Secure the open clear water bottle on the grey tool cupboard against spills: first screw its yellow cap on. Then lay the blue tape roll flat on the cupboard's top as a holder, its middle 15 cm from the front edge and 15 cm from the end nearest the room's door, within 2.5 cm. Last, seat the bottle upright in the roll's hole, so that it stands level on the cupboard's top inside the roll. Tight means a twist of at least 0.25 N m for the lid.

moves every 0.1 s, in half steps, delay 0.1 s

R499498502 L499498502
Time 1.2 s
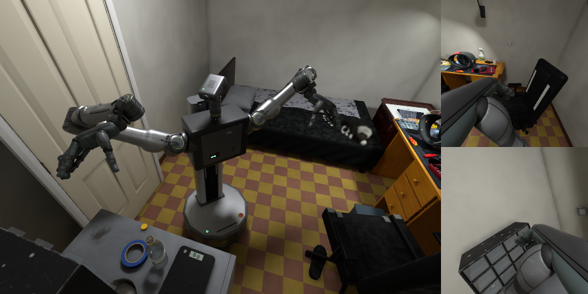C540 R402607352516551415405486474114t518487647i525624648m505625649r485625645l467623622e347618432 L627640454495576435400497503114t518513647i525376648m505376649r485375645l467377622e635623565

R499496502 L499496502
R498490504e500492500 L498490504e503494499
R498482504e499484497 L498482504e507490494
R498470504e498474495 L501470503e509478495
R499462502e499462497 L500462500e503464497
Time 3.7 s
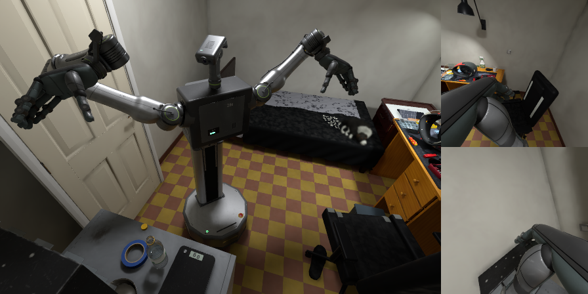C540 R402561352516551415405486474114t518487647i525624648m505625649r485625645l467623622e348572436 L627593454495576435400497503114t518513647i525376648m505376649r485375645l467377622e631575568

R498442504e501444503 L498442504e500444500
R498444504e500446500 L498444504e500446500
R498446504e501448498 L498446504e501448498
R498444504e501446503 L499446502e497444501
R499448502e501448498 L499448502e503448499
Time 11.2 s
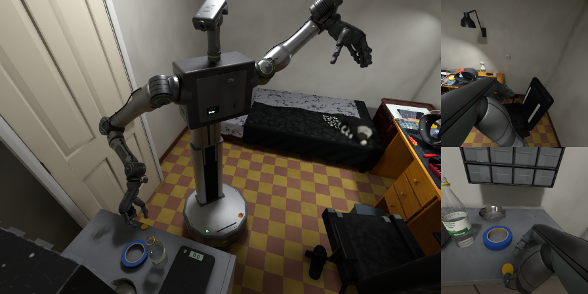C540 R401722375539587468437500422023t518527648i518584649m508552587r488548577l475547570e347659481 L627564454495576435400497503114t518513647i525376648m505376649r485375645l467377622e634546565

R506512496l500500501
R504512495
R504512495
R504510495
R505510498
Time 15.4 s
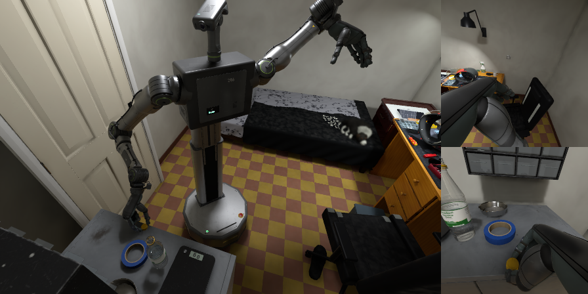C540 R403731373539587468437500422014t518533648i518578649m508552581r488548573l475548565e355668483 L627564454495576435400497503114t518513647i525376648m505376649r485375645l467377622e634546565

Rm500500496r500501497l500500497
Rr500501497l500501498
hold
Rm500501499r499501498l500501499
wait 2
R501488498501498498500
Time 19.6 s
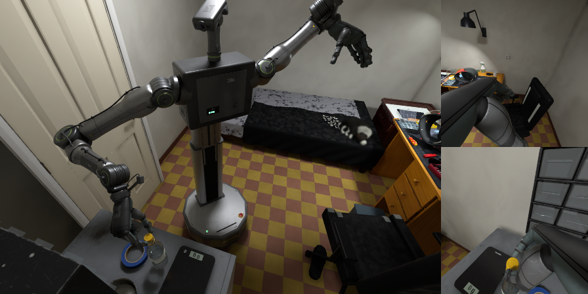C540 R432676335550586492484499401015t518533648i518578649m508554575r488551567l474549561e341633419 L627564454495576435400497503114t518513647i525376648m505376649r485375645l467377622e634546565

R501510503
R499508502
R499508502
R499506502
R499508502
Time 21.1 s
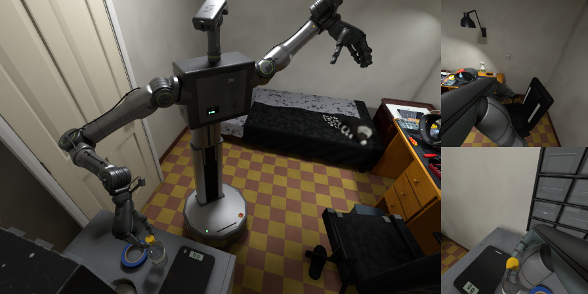C540 R432679334550586492484499401014t518533648i519578649m508554574r488551567l474550560e343638420 L627564454495576435400497503114t518513647i525376648m505376649r485375645l467377622e634546565

R500504504500520500500
R501504507500532500500t501510497i502491497
R501504507500542500500t501513497i502488497
R502504505500548500500t501515496i502486496
R504504506499550502500t501517496i502483495
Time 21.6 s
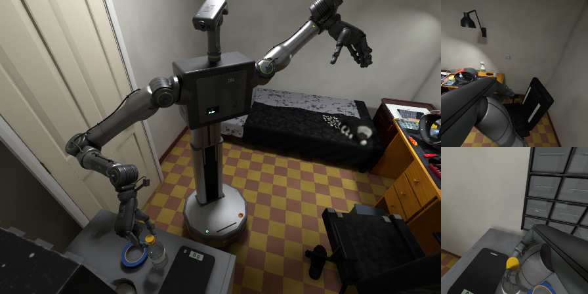C540 R433680335548586483467500406014t518534647i518578649m508553574r488551566l474550560e346645420 L627564454495576435400497503114t518513647i525376648m505376649r485375645l467377622e634546565

R504504506499550502500t501519495i503481494
R504506506500552500500t501522494i503478493
R504506506500552500500t501522493
R504506506500552500500
R505506504502548501500
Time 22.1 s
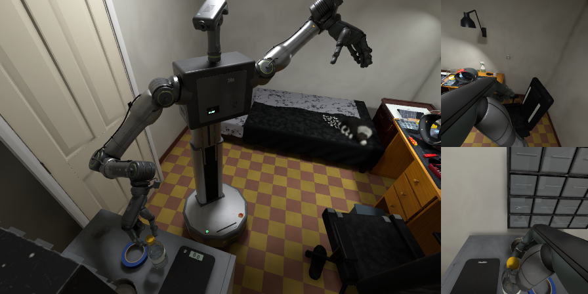C540 R433680335539586466436499423013t518535647i518577649m508553574r488551566l474550560e362666419 L627564454495576435400497503114t518513647i525376648m505376649r485375645l467377622e634546566

R505508504502542501500
R503508503502532501500
hold
hold
hold
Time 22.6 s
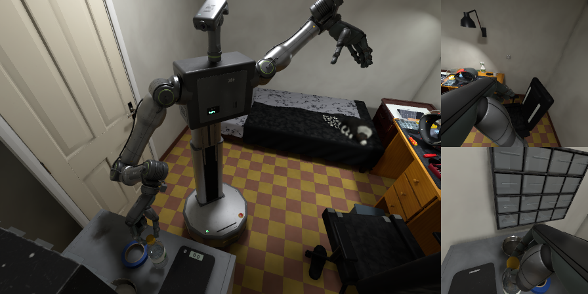C540 R433680335530586458419499441013t519535647i518577649m508553574r488551566l474550560e380680416 L627564454495576435400497503114t518513647i525376648m505376649r485375645l467377622e634546565

hold
hold
R498502499t500514497i502485496
R500504500t500503499i501496499
Rt500499500i500501500
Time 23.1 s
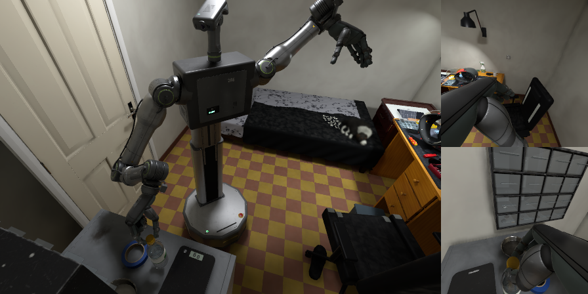C540 R433680335529586458419499441013t518534648i518577649m508553574r488551566l474550560e381681416 L627564454495576435400497503114t518513647i525376648m505376649r485375645l467377622e634546565

R497504501
R497500501t500499500i500501500
R496498505
R488502517t500497500i500503500
R478512530498500499500t500492500i500508500m500499505r500498504l501498504
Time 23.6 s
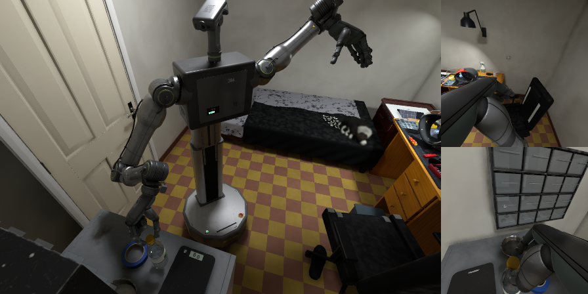C540 R433680335529586459419499441017t519532647i518580649m508553574r488551566l474550560e381681416 L627564454495576435400497503114t518513647i525376648m505376649r485375645l467377622e634546566

R471526537495502496500t500489500i500512500m500499507l500499504
R471540537489504491500t499488500i500512500m500499507r500498508l501497507
R474556530481508483500t499488500i500511500m499500507r500499506l500499503
R479572524474510480500t500488500i500510500m499500507l500500502
R479582528467512477500t500488500i500510500r500500502l500500502
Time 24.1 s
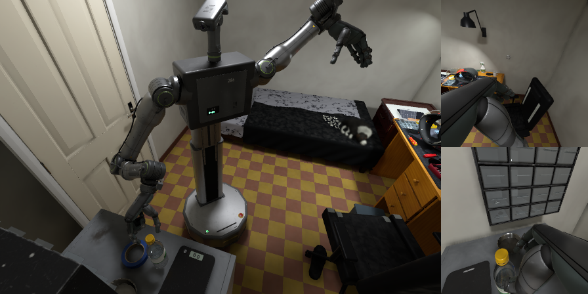C540 R428688341533581452417500444040t518517648i518596649m508552584r488548575l474547567e374682429 L627564454495576435400497503114t518513647i525376648m505376649r485375645l467377622e634546565

R478584536464510478500t500488500i500511500r500500503
R478574545467508481500t500489500i500511500m500500501
R480560546471504485500t500489500i500511500l501500502
R487538534t500489500i500510500
Rt500489500i500509500
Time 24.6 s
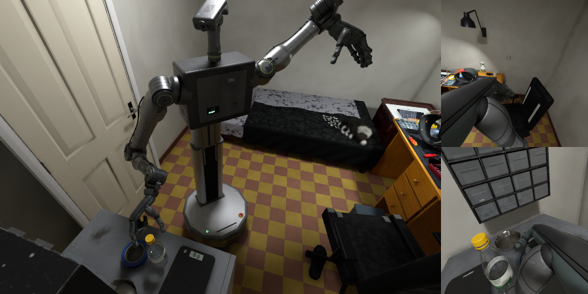C540 R424702347540564434415500448067t518499648i518614649m507552588r488548578l474547569e377689462 L627564454495576435400497503114t518513647i525376648m505376649r485375645l467377622e634546566

Rt500490499i500508498l500499501
Ri500505499
hold
hold
hold
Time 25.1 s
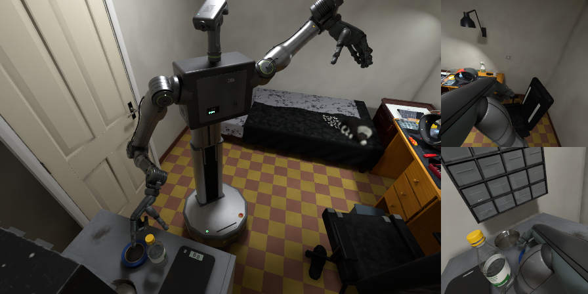C540 R424704348540562433414500448083t518487647i518624648m507552588r488548578l474546571e378690468 L627564454495576435400497503114t518513647i525376648m505376649r485375645l467377622e634546565

Ri501500500m500500502
Ri504501500m499501516
Ri507501500m499516541
Ri508502500m499552555
Ri507502500m501562542
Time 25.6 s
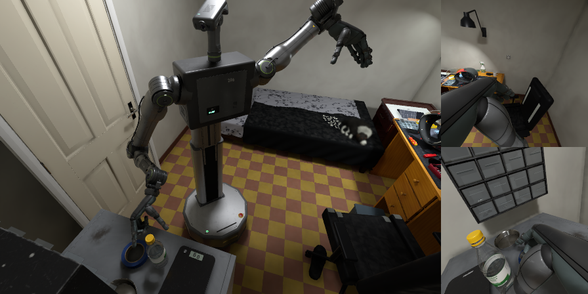C540 R424704348540562433414500448085t518487647i523621649m506558618r488548578l474546571e378690468 L627564454495576435400497503114t518513647i525376648m505376649r485375645l467377622e634546565

Ri504503499m502554518
Rm501528502
Rm501513500
Rm500505500
hold
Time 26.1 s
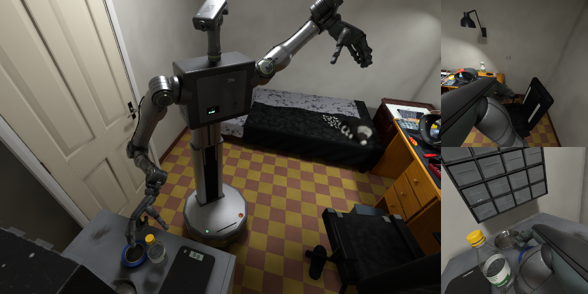C540 R424704348540562433414500448114t518487647i528624648m508625649r488548578l474546571e378690468 L627564454495576435400497503114t518513647i525376648m505376649r485375645l467377622e634546565

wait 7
R500500500t500503501i500499501m500499500
R505512493t500508501i500493501m500496500
R510526482498502499500t500512501i500489501m500492500
R516536474t500512500i500489500m500490500
R517538470t500511500m500489500
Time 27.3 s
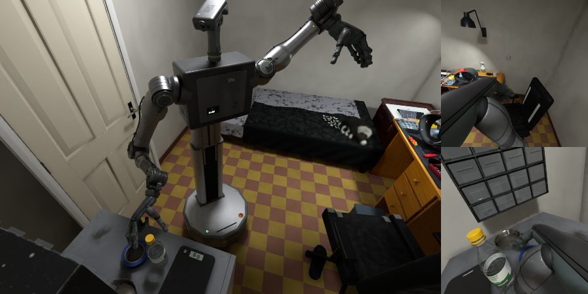C540 R425705347540562433414500448106t518495648i528616651m507621649r488548578l474546571e380691467 L627564454495576435400497503114t518513647i525376648m505376649r485375645l467377622e634546565

R517532470t500511500i500495499m500489500
R516526472t500506500i500493499m500489500
R516518474t500505500i500496500m500495500
R516512474i500496500m500495500
R516506474m500499500
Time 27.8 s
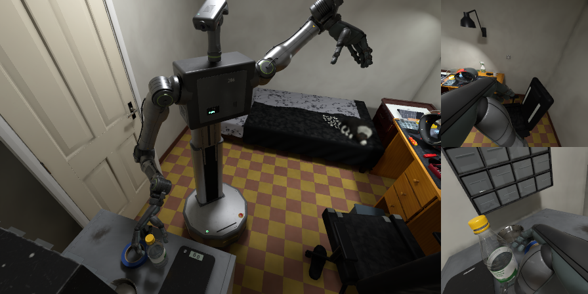C540 R429712341540562432414500449079t518508648i528605649m507604649r488548578l474546571e388695464 L627564454495576435400497503114t518513647i525376648m505376649r485375645l467377622e634546565

R513506475501500498500t500509500i500494500m500495500r500500499l501500499
R510504482t500501500i500498500m500498500r500500501l501500500
Rt500505500i500497500m500497500r500499500
Rt500496500i501500500m500501500r500500501
R497498501
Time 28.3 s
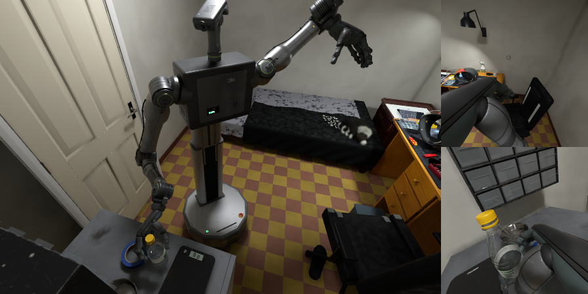C540 R432713336541562432414500449070t518513648i528601649m507601649r488548578l475546571e391697460 L627564454495576435400497503114t518513647i525376648m505376649r485375645l467377622e634546565

Ri500501500m500501500
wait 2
Rt500502500i500498500m500498500
Rt500505500i500495500m500495500
hold
Rt500505500i500495500m500495500
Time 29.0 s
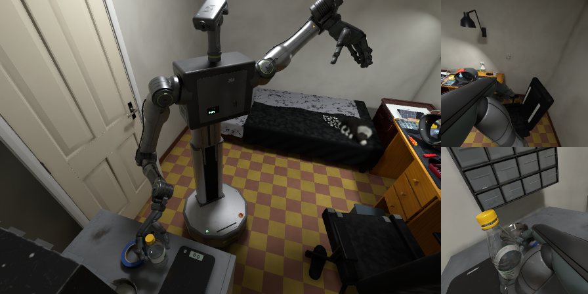C540 R432713336541562432414500449069t518512648i528599649m507599649r488548579l475546571e391697460 L627564454495576435400497503114t518513647i525376648m505376649r485375645l467377622e634546565

Rt500504500i500495500m500495500
Rt500504500i500495500m500495500
Rt500499500i500495500m500495500
Rt500503500i500499500m500499500
Rt501511499i500496499m500497499r500500497l500501498
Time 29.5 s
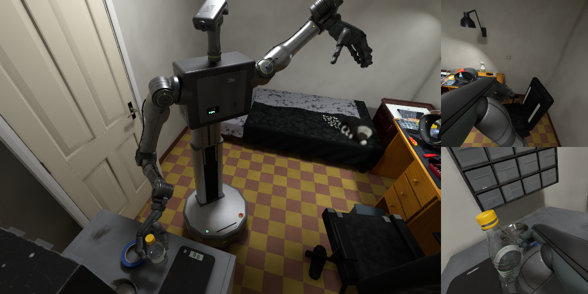C540 R432713336541562432414500449059t518516648i528593649m507593649r488548579l475546571e391697459 L627564454495576435400497503114t518513647i525376648m505376649r485375645l467377622e634546565

Rt501519497i499494499m500495498l501500497
Ri499493499m500493498r500500496l501500497
Rt501518497i499490499m500491498r500500496l501500497
Rm500490498l501500497
Rt501516498r500500497l500500497
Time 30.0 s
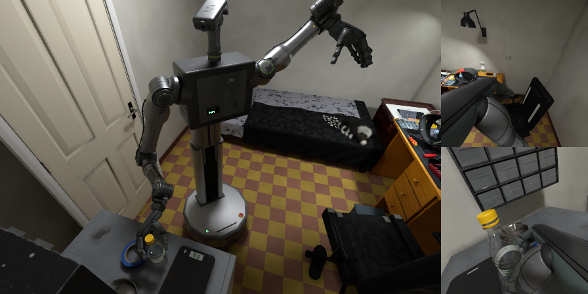C540 R432713336541562432414500449054t518520648i528592649m507592649r488548574l475547567e391697460 L627564454495576435400497503114t518513647i525376648m505376649r485375645l467377622e634546565

Rr500501497l500500497
hold
Rr500501497l500501497
hold
Rr499501497 Li501500500r500510501l500502501
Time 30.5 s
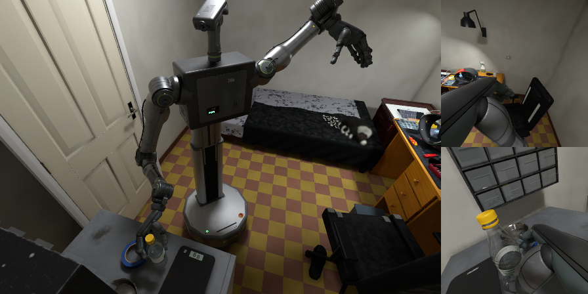C540 R432713336541562432414500449052t518520648i528590649m508590649r489549570l475547563e391697460 L627564454495576435400497503114t518513647i525376648m505376649r485375645l467377622e634546565

Rl500501499 Li502500500m501500500r500544495l502524508
Li503500500m502500500r502573464l506560497
Rr500502499l500502499 Lm503500500r503562440l509573465
Lm502500500r502531447l506548443
Lr501506472l503516456
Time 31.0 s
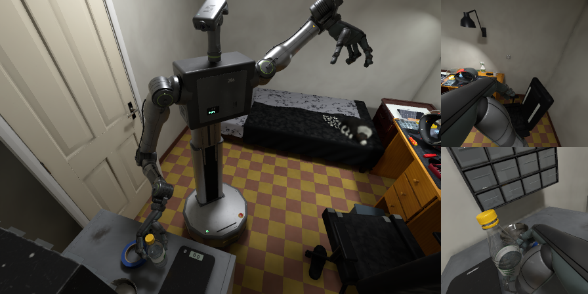C540 R432713336541562432414500449052t518521648i528590649m508590649r488550567l474549561e391697460 L627564454495576435400497503114t518513647i528376648m507376649r487447611l472438619e634546565

Lr501501493l500499479
Lr501500497
R501492503498498499500 L497500501499500506500t500497501i500506501m500503500r500499495l500500496
R504482502497496501500 L495504496499498517500t500493501i500509501m500507500l500500498
R519462502497488501500 L494510489499494537500t500490501i500511500m500510500
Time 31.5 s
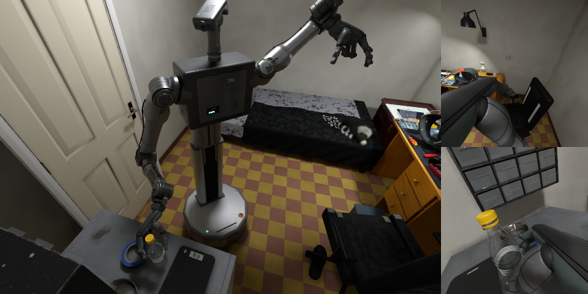C540 R432713336541561432414500449052t517521648i528590649m507590649r488551567l474550560e391697460 L627564454495576435400496503114t518512647i528378649m508376649r488453582l475454572e635547565

R541442500499482502500 L490516483499488556500t500489500i500510500m500511500
R570430500499472502500 L486518477497486573500t500490500i500510500m500511500
R597432498500468500500 L484520471498484580500t500490500i500511500m500511500
R616442498500464500500 L484524467498484584500t500490500i500511500m500511500
R630450498501462498500t503516498 L485526465502482586500t500489500i500511500m500511500
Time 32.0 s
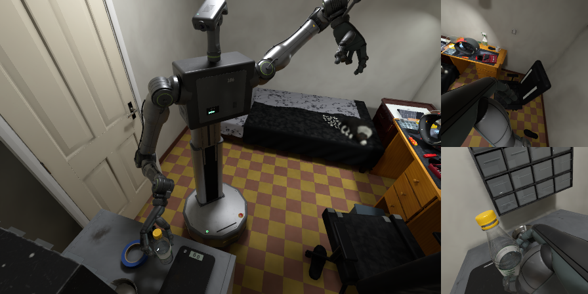C540 R442703336549561438422499438052t517521648i528590649m507591649r488551567l474550560e392697455 L623567450471568433409458497085t518497648i528395649m508393649r488452579l475454571e634545564

R633456501501462498500 L480526465502482586500t500489500i500510500m500511500
R634460502501462498500 L478524466504480587500t500490500i500505500m500511500
R634460502499462497500 L473526466505480585500t500491500i500505500m500505500
R634460502499462497500 L474528465505478585500t500498500m500504500
R634462502501462498500 L474528465505478583500t500497500
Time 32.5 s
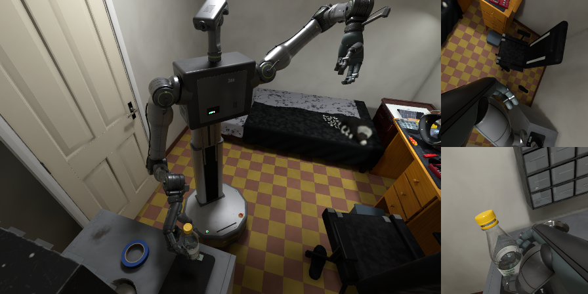C540 R471694337563562453441500419052t518521648i528590649m507590649r488551567l474550560e410702448 L619572441445542428452413486054t518481648i528408649m507409649r488452579l475454571e636544560

R634462502501462498500 L474528465505476583500i500502500m500503500r500500499
R636462503501460498500 L474528465505474583500t500491499i500505499m500505499r500500497l500499498
R636462503501460498500 L473528466507474584500t500499500i500501500m500501500r500500499l501500500
R635462504501460498500 L472526470507474584500i500499500m500499500r500500501
R635462506501462498500 L470522474507474584500l500500501
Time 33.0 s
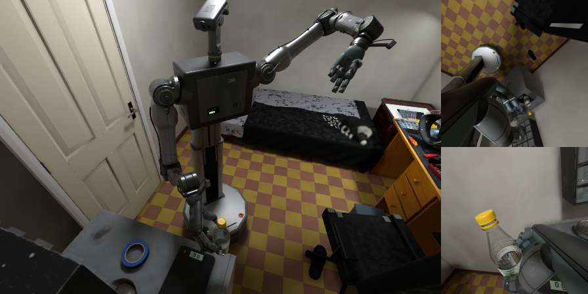C540 R500687338574561472465500406052t518521648i528590649m507590649r488551567l474550560e431703439 L614576432443509418514403480043t518474648i528414649m507413649r488452577l474453570e640547556

R635462506501462498500 L467520477507472584500
R637462507500462500500 L466516483507474584500e535570500
R629462508498462499500 L469512486509476580500e530560502
R617466507498466499500 L471508492508478571500e513536499
R603470508500470500500 L472506494509480565500e507516499
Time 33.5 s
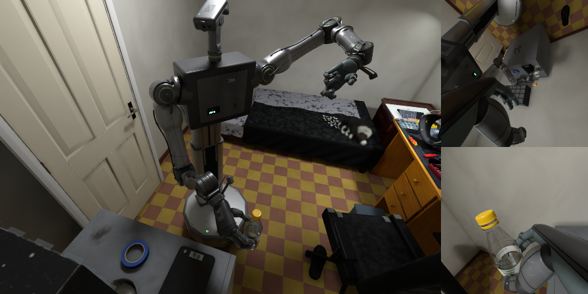C540 R529680340578562493491500400052t518521648i528590649m507590649r488551567l474550560e452699429 L610579426463484408570430484049t518478648i528411649m507411649r488452579l474453571e645557555

R583474505500476500500 L471504496510480563500e503506499
R565478506500480500500 L474506500511480566500e506518501
R546484505 L480510502514478569500e518556510
R526490505501492498500 L481514503516478573500
L484518502521480572500
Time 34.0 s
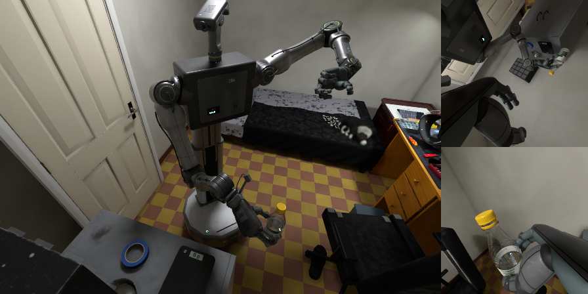C540 R547675342578562507509500400052t518521648i528590649m507590649r488551567l474550560e464695422 L607581423487479403596472493049t518478648i528411649m507411649r488452579l474453571e647562555

R499496502 L483522499522482569500
L483524495524484565500
L482522492522488551500
L483516493515494535500
L489510495510498522500
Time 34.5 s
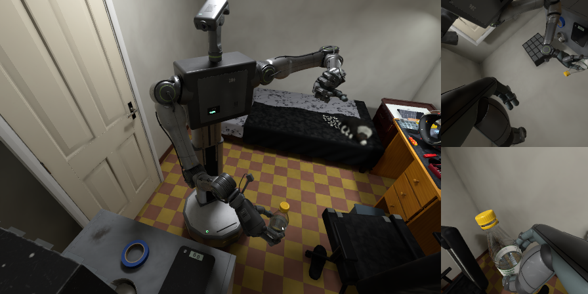C540 R549675342578562508510500401052t518521648i528590649m507590649r488551567l474550560e465694421 L605587421508494401598521507049t518478648i528411649m507411649r488452579l474453571e654592556

L491506496507498514500
L492506499508498512500
L492504499508498512500
L494504498507496514500
L495504496505496513500
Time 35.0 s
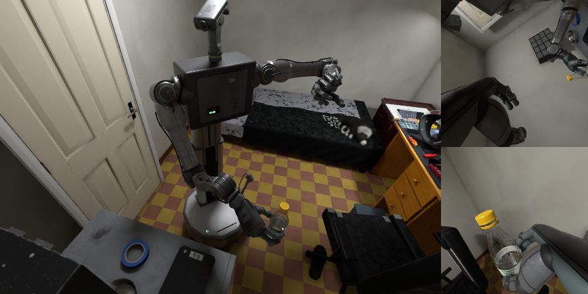C540 R549675342578561508510500401052t518521648i528590649m507590649r488551567l474550560e465694422 L604590419511502401594533511049t518478648i528411649m507411649r488452579l474453571e655605552

L493506497505498513500
L490508498508500512500
Re503500497 L490508498508500512500e500534485
L489506495510500513500
L486510481513498521500
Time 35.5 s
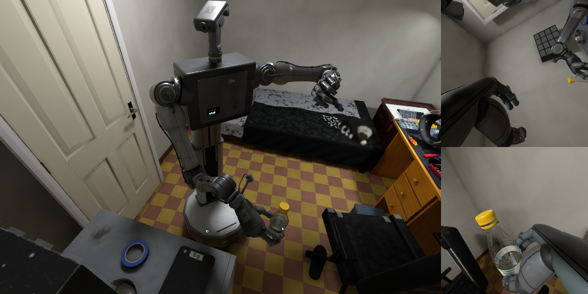C540 R549675342578562508510500401052t518521648i528590649m507590649r488551567l474550560e465695421 L604592417512508401590541514049t518478648i528411649m507411649r488452579l474453571e656614548

L479522469520496530500
L473526456525496537500
L469526447526496540500
L465526439529496539500
L461524435529496539500
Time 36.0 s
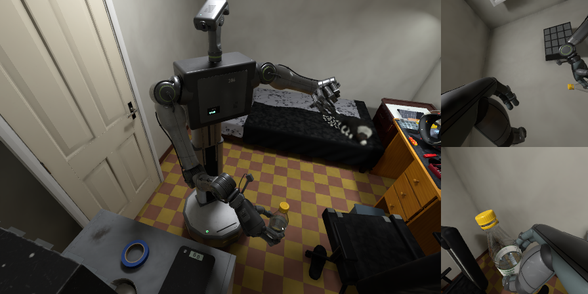C540 R549675342578562508510500401052t518521648i528590649m507590649r488551567l474550560e465694421 L601597410510523403579557522049t518478648i528411649m507411649r488452579l474453571e653636532

L460522432530496537500
L455524428532494538500
L451524426533492539500
L448526423533492539500
L447530420538490538500
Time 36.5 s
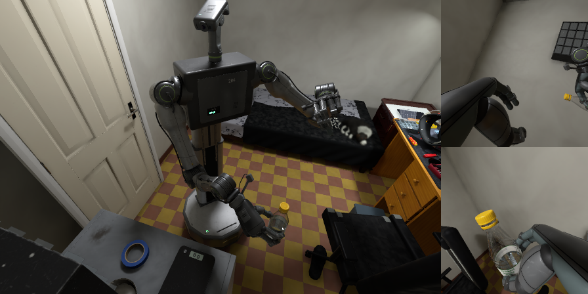C540 R549675342578562508510500401052t518521648i528590649m507590649r488551567l474550560e465694422 L593604395504545411560570539049t518478648i528411649m507411649r488452579l474453571e641659497

L444534419540488539500
L440538417543486541500
L436542416548482540500
Rt503516497m499493499 L434548410551478542500
L430552406558474543500
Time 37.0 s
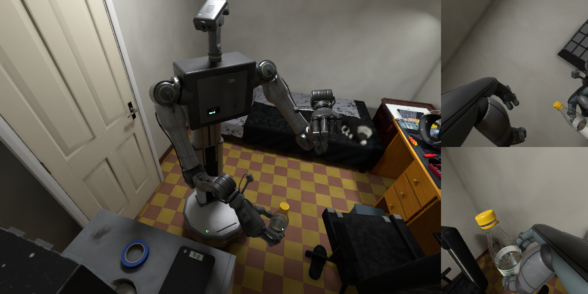C540 R549675342578562508510500401052t518521648i528590649m507590649r488551567l474550560e465694422 L582613378494569427534570563049t518478648i528411649m507411649r488452579l474453571e615669463

L425554402562468542500
L419554399568464540500
L415552400569460537500
L415550404569460532500
L416548411565460526500
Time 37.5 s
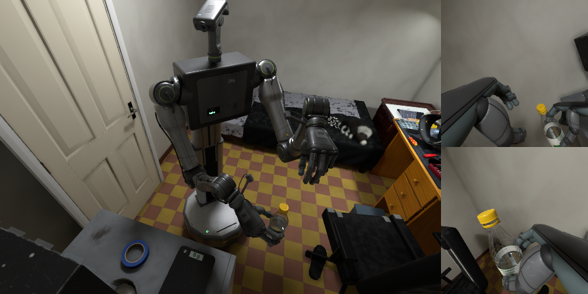C540 R548675342578561508510500401052t518521648i528591649m507590649r488551567l474550560e465694422 L566626358480590461499539592049t518478648i528411649m507411649r488452579l474453571e581664436

L431540428556464518500
L450530450541472511500
L473518471524482506500
L490508487510490502500
hold
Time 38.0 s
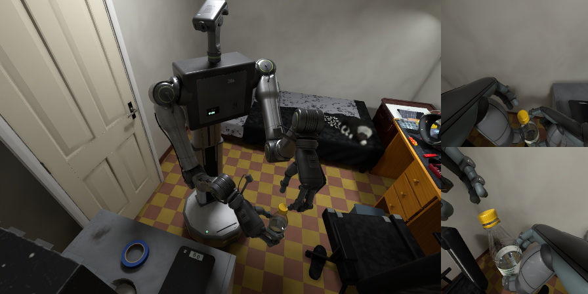C540 R548675342579561508510500401052t518521648i528591649m507590649r488551567l474550560e465694422 L552634345472596491474501597049t518478648i528411649m507411649r488452579l474453571e563652423

L503500503
hold
hold
hold
Rt501516498
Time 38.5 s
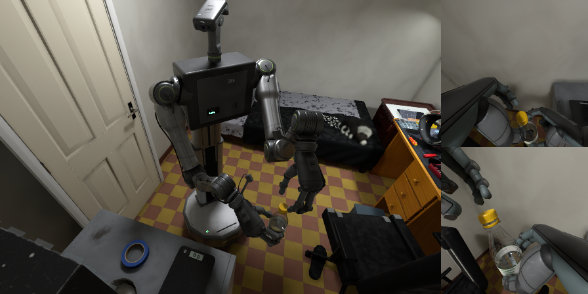C540 R548675342579561508510500401052t518521648i528591649m507590649r488551567l474550560e465694422 L552635344472596492473500596049t518478648i528411649m507411649r488452579l474453571e562652423

R500496504 L502496505
R502494505 L501496507
hold
hold
hold
